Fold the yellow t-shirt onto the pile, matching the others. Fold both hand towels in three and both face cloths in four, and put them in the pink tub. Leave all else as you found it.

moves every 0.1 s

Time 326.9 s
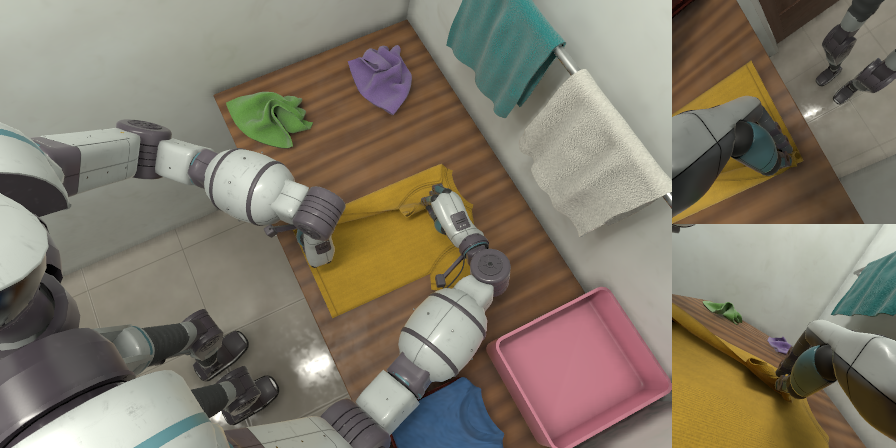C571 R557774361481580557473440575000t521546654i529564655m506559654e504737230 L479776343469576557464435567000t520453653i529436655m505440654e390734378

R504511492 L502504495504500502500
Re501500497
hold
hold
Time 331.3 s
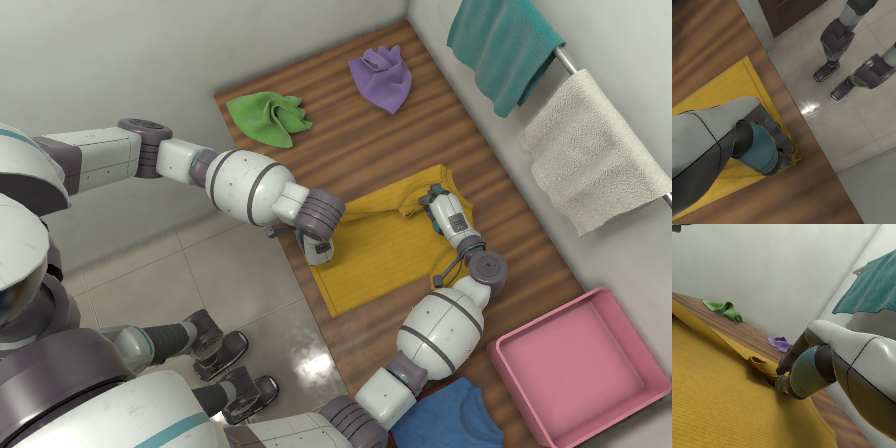C571 R556776362480579558474439575000t522547653i530567655m506565653e503738232 L478777345468574559465433566000t521452652i530434655m506434653e391734379

R501499497t500488500i499516499m500515500 L501498498t500513500i499483500m500481501
Rt500486501i499516499m500513501 L501498498t501515501i500484500m500485501
R501499498t500494500i500506500m500507501 L501498498t500506501i500494500m500491501
R501499497t500499500i500500501 L501500497t500501500
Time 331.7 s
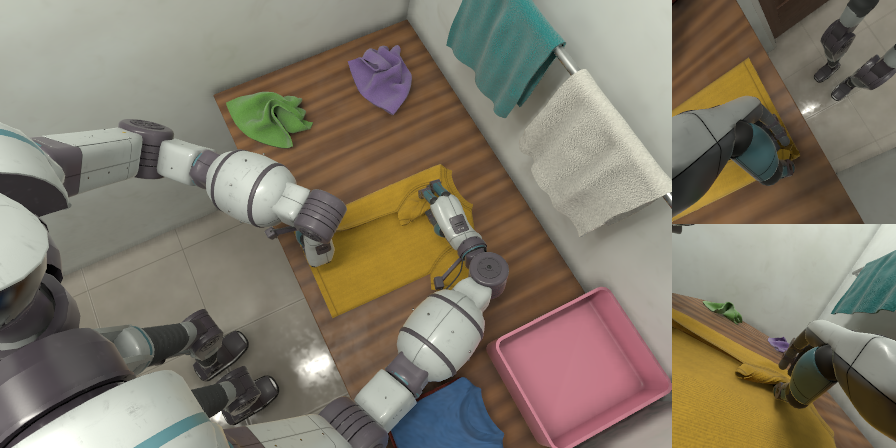C571 R556776361480579558474439575026t522535653i530582654m506580654e503738231 L478776344468574559465433566026t521466653i530418654m506421654e391734378

R504500493499500500500 L503501493499500500500t500498500i500502500m500496501
R506500490498500499500i500498500 L505502490498500499500m500496501
R507500487497500499500 L506502488498500499500
R507500485497500499500 L505502487498500499500
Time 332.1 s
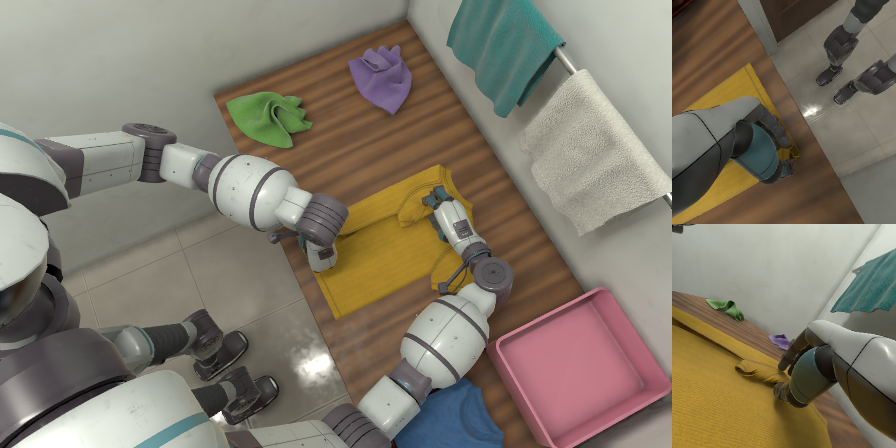C571 R558776357481581555473441577024t522535653i530580655m506580654e504738228 L481776340469576557464435567024t521464653i530420654m506421654e393735377

R507501484497500499500 L506501486497500499500m499495502
R508500484497500499500 L506501486497500499500
R508498485496500498500 L506500486496500498500e502506490
R508496485495500498500 L506499486496501498500m500496501
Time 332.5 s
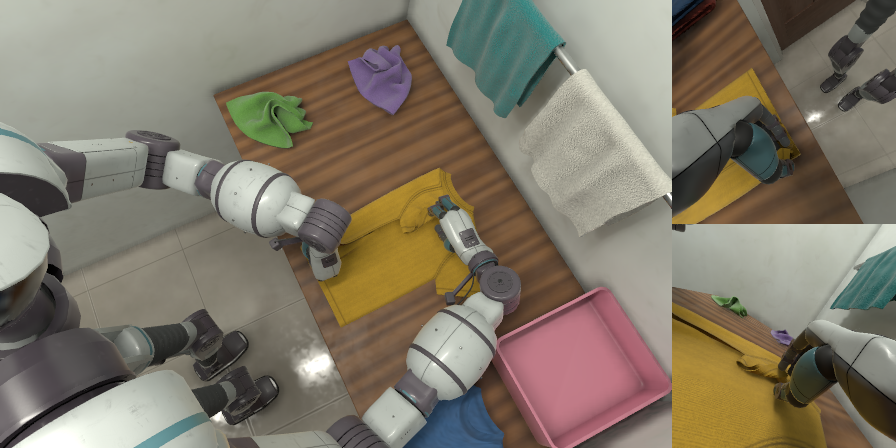C571 R561776350483584551472446579024t522536653i530580655m506580654e506736223 L483776334471580553462440570025t521464653i530420654m505419655e394737373

R507494486495500499500 L506497487495501498500
R507492487496500499500 L505494489495500498500
R506491489496499499500 L505492490496500497500m501500500
R505492489496499499500 L504493491496500497500m500501499
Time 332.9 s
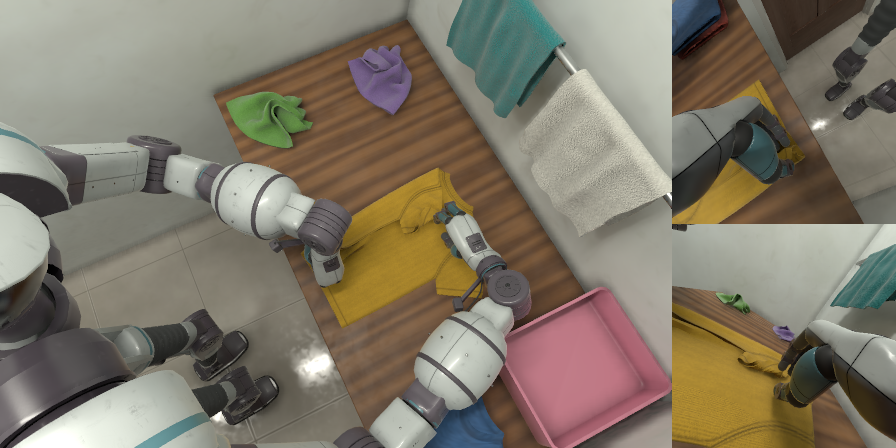C571 R564773344484588546471452583024t522536653i530580655m506580654e509734218 L485774329475584548460446574026t521464653i530420654m506416655e395738371

R503494493498500499500 L503495494t500496500i500502500m500503499
Lt500500501i500500501
Lt500498500i500501500
Lt500502500i500499500m500501500
hold
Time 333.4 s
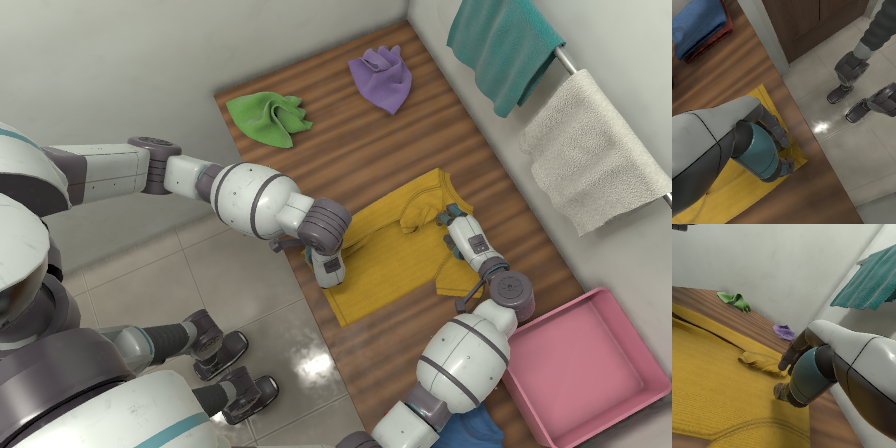C571 R565772343485588545471453583024t522536653i530580655m506580654e510733216 L486773328475585547460447575023t521463653i530420655m506419654e395738370

hold
hold
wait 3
R495497510498500500500 L500498500498500499500t500502500i500498500m500498500
R489493519497500499500e506496507 L499496501497500498500t500506500i500494500m500495500
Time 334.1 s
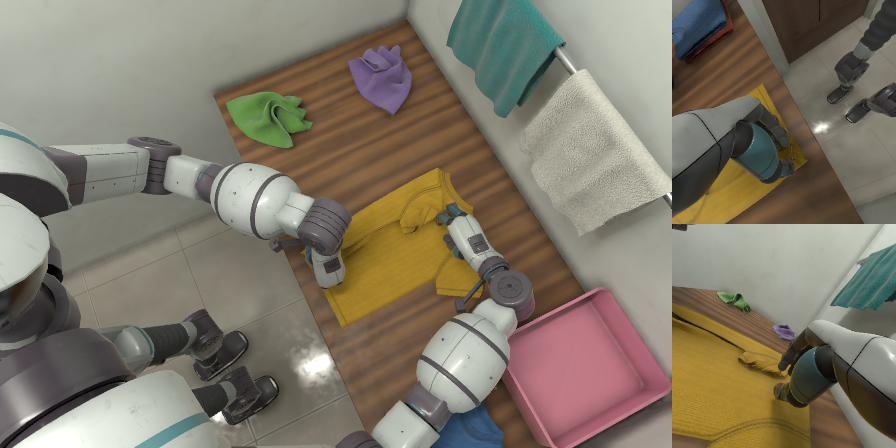C571 R564772344485589544471454584024t522536653i530580655m506580654e511733217 L486773328476585546460448575025t521465653i530419655m506419654e395738371

R486491525496500498500e506496511 L499494501496500498500t500509500i500491500m500491500
R486493526495500498500e505497513 L499494501496500498500t500511500i500490500m500490500
R485495528496500499500 L499495500495500498500t500510500i500490500m500490500
R485496530496500498500 L499495501495500498500t500507500m500493500
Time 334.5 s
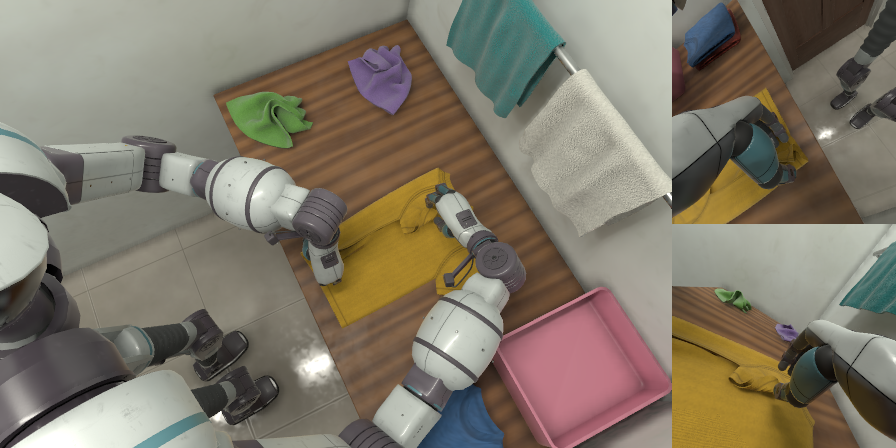C571 R558769355486591538470460586024t522536653i530580655m506580654e513732223 L486770328478589541458454578048t521476653i530408655m506408654e392738371

R483499533 L499495501496500498500
R484501534499500499500 L499495501496500497500
R485505529499500500500 L499496501495500497500
R490506522 L499497501495500498500
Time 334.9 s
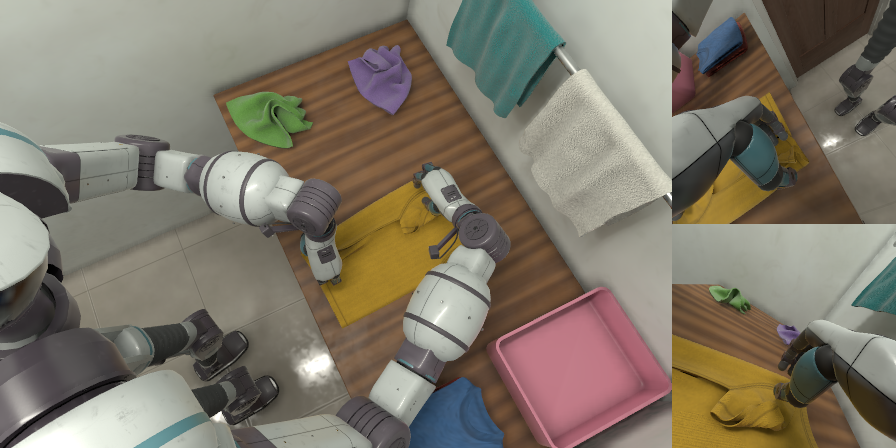C571 R553769367488593535469462587024t522536653i530580655m506580654e512732233 L485769328481592535457460581055t521479653i530404655m506404654e389738372

R494515511 L499498501495500498500
R499521502 L499499500495500498500
R503516494 L499499500495500497500
R505506489 L499499501494500497500
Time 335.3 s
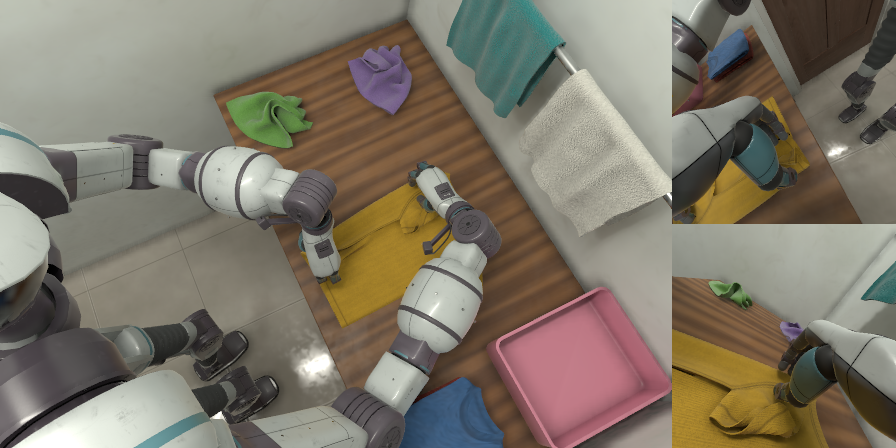C571 R551776370487593535469463588024t522536653i530580655m506580654e510733235 L485768328485595528455469584055t521480653i530404655m506404654e385738373

R507500485 L498500501494500497500
R507500485 L499500500494500497500
R508500485 L499500500495500497500
R508500484 L499500501495500497500
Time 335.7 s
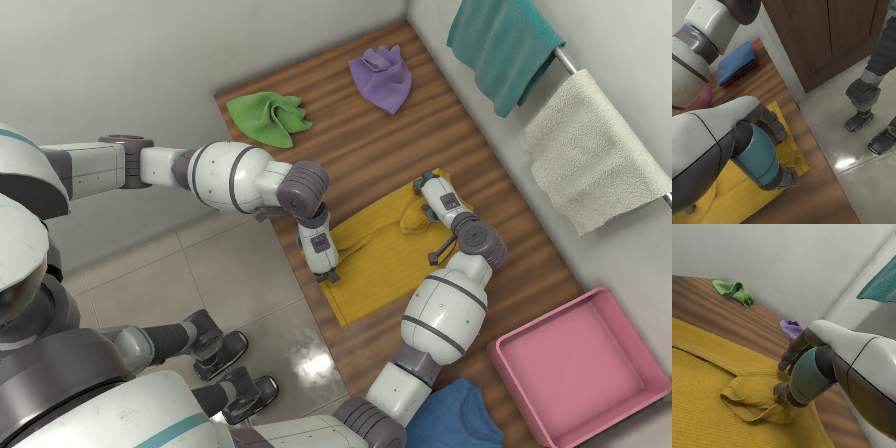C571 R553776365488593535469463588024t522536653i530580655m506580654e511733231 L485768328489597520454477586055t521480653i530404655m506404654e380738373

R508500482 L498501501495499497500
R508500482 L498500500495500497500
R509500481 L499500500495500497500
R509500482 L499500501495500498500
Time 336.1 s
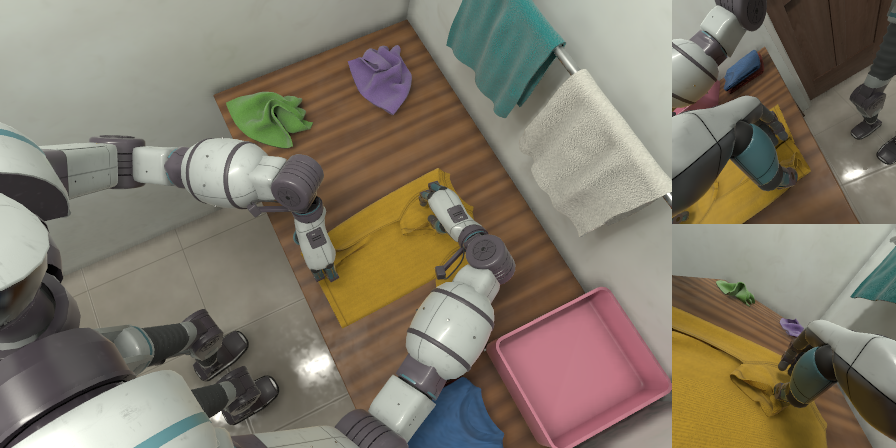C571 R557776357488593535469463588024t522536653i530580655m506580654e512733225 L485768328494599512453486587055t521480653i530404655m506404654e376739373

R508500483 L499501501495500498500
R508499483 L498500501495500497500
R508495484 L498500501495500497500
R506493485 L498500500495500498500
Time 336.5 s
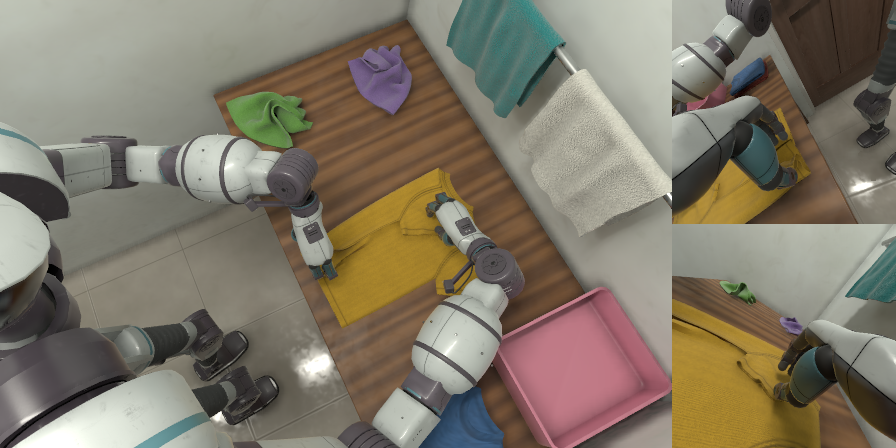C571 R561775349488593535469463588024t522536653i530580655m506580654e512732220 L484768328498600505453494588055t521480653i530404655m506404654e371739373

R504492486 L499500500496500498500
R504491486 L500500500496500498500
R504488488 L499501500496500498500e492502495
R504488490 L499501500496500498500
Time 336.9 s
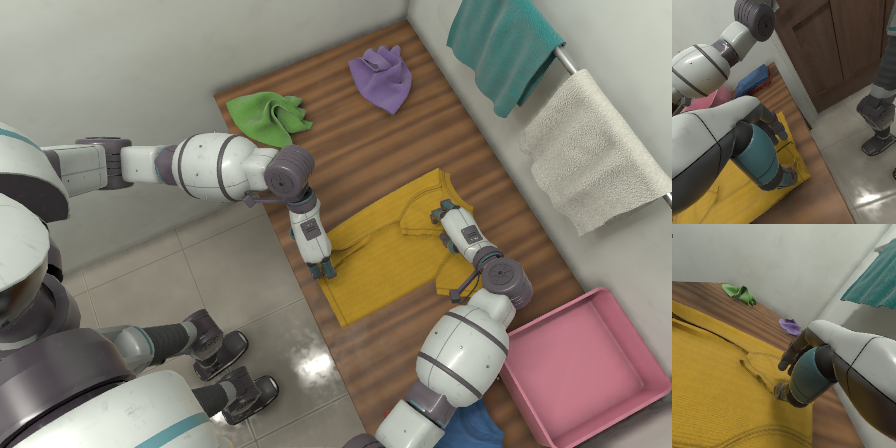C571 R562771344488593535469463588024t522536653i530580655m506580654e513731215 L484768328500600499453501588055t521480653i530404655m506404654e368739372

R502493493 L499500500
hold
hold
R500500501
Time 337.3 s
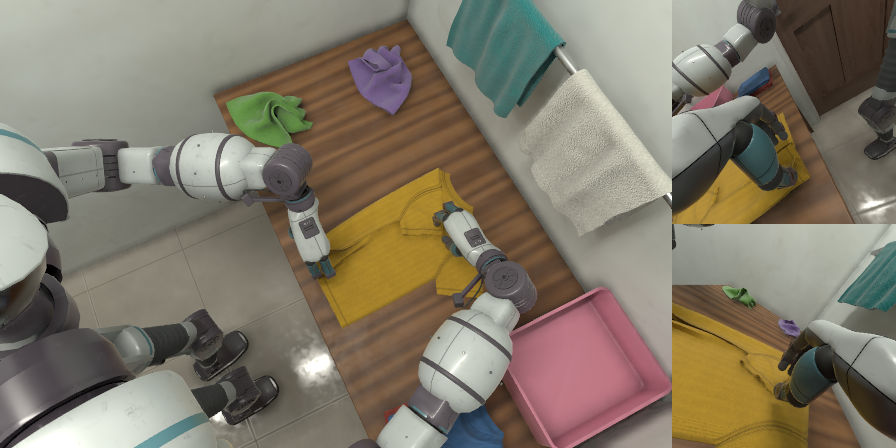C571 R563769342488593535469463588024t522536653i530580655m506580654e514730213 L484768327502600497453503588055t521480653i530404655m506404654e367739371

hold
hold
hold
R499499501
hold
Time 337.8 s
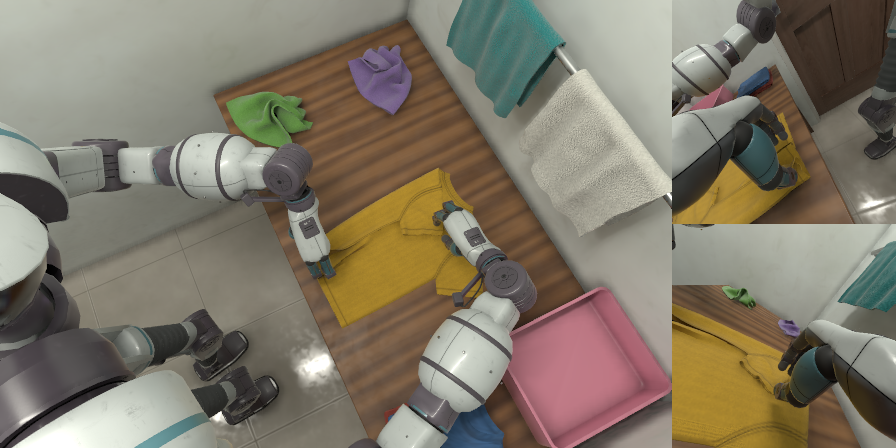C571 R563769342488593535469463588024t522536653i530580655m506580654e514730213 L484768327501600497453503588055t521480653i530404655m506404654e367739371

R500500500
hold
hold
L500501504496500498500
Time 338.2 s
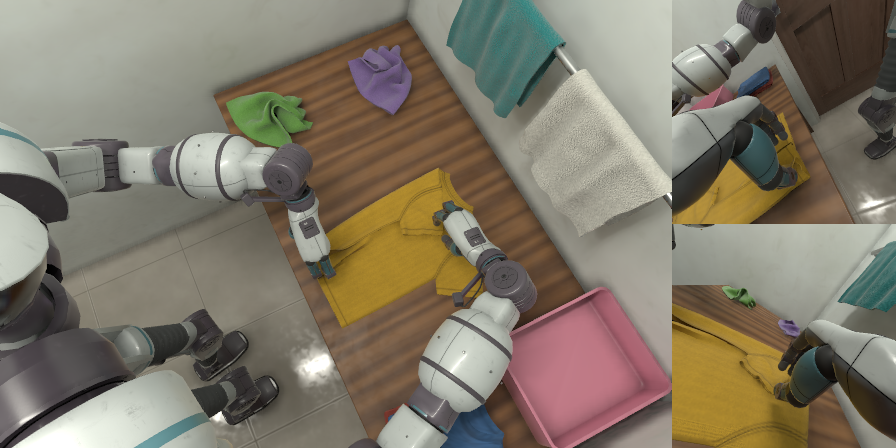C571 R563769342488593535469463588024t522536653i530580655m506580654e514730213 L484768327502600497453504588055t521480653i530404655m506404654e367739371

L500501509493500496500
L500502511491500495500
L501503511490500495500
L503504509489500494500
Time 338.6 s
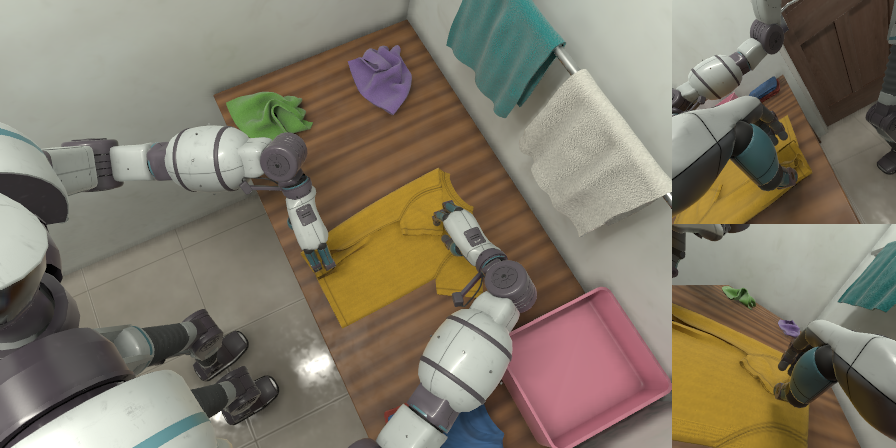C571 R563769342488593535469463588024t522536653i530580655m506580654e514730213 L484769331509598483454519587055t521480653i530404655m506404654e362739371

L504506507490500495500
L504513504494500497500
L505519501
L506514495
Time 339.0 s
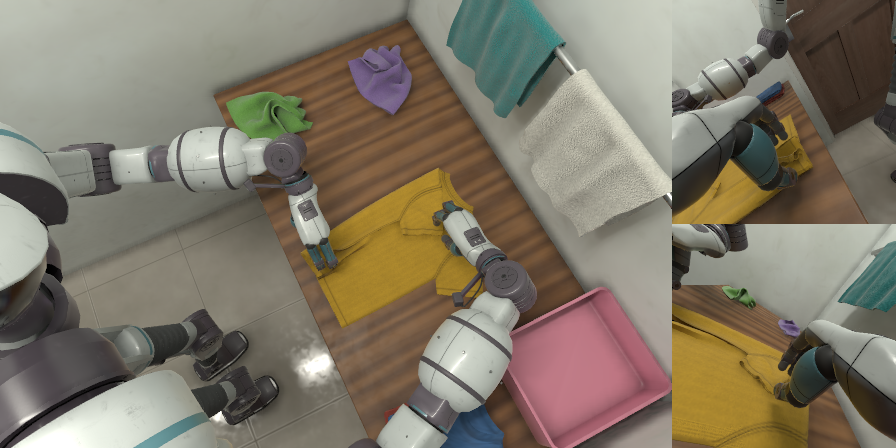C571 R563769342488593535469463588024t522536653i530580655m506580654e514730213 L486774332513596475455528585055t521480653i530404655m506404654e361740369

L506505489
L507500485
L507500484
L508499484
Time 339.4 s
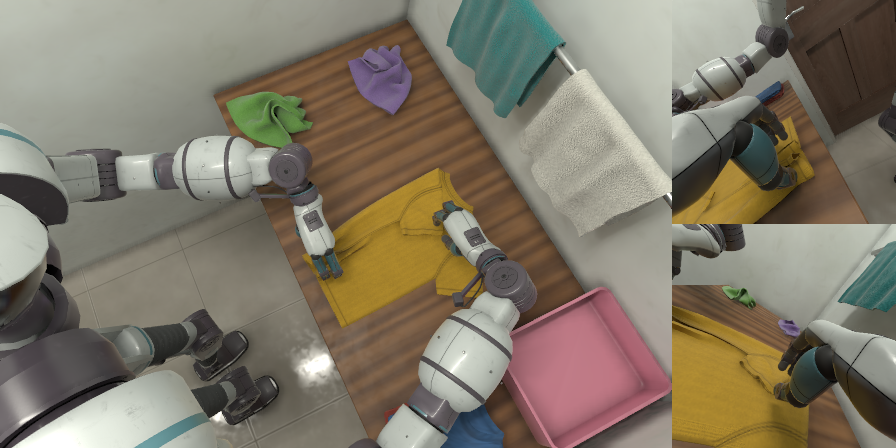C571 R563769342488593535469463588024t522536653i530580655m506580654e514730213 L489775326513596476455527585055t521480653i530404655m506404654e364741366

L508499483
L509499480
L510499479e510508487
L508498482
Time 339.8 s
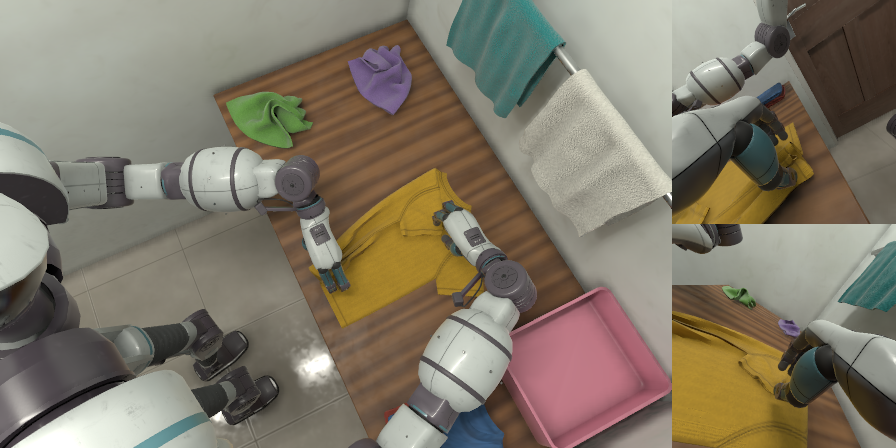C571 R563769342488593535469463588024t522536653i530580655m506580654e514730213 L493774319513596476455527585055t521480653i530404655m506404654e368744362

L505498486501500500500
L503497493504500501500
L500497498506500503500
L498496502506499504500
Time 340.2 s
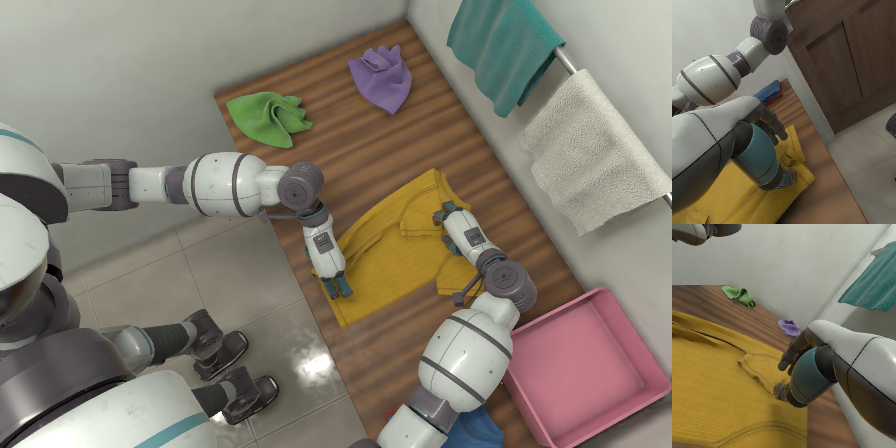C571 R563769342488593535469463588024t522536653i530580655m506580654e514730213 L494773316511598481454522586055t521480653i530404655m506404654e371745362

L496496503506500503500
L495496505506500503500
L493495508506500503500
L491495511505500503500
